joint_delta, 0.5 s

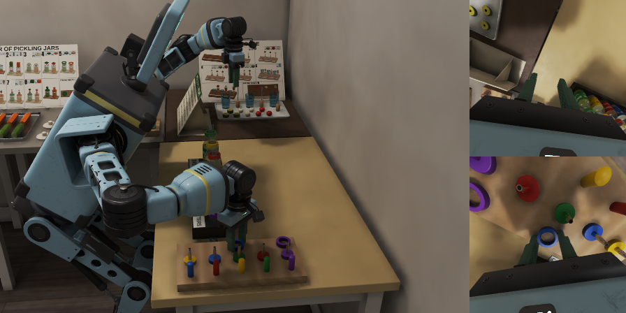R joints 131 70 -99 113 -88 87 -100, 468 -371 39, -1 0 -100, -62 -79 0, 38. L joints 149 62 -82 105 111 -114 69, 450 340 260, 0 -1 -100, 34 -94 1, 42. Torso joints 296. Base. Camera 466 -1449 861, -1 89 -46, 100 1 1

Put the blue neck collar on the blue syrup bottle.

R587476534513578589541490 L499500501500499500500500 B500500500
